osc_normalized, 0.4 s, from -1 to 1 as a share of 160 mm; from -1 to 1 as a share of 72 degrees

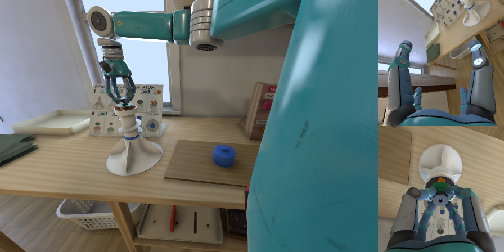R 575 -325 258, 1 0 -100, 100 -3 1, 30, tips 0 -21 123, 22 0 123, 0 22 123, -22 0 123. L 383 254 457, 70 -53 -48, -66 -74 -15, 126, tips 0 73 123, 73 0 123, 0 -73 123, -73 0 123. Base. Head -57 26. Camera 127 -77 368, 50 -75 -43, -83 -55 0

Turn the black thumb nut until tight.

[-0.002, -0.001, -0.001, -0.001, 0.000, 0.015, 0.90, 0.000, 0.127, -0.102, -0.185, 0.000, -0.164, 0.000, -0.183, -0.159, 0.181, 0.000, -0.159, 0.000, 0.000, 0.000, 0.000, 0.000, 0.000, -1.00, 0.000, 0.000, 0.000, 0.000, 0.000, 0.000, 0.000, 0.000, 0.000, 0.000, 0.000, 0.000, 0.000, 0.000, 0.000, 0.000, 0.000]
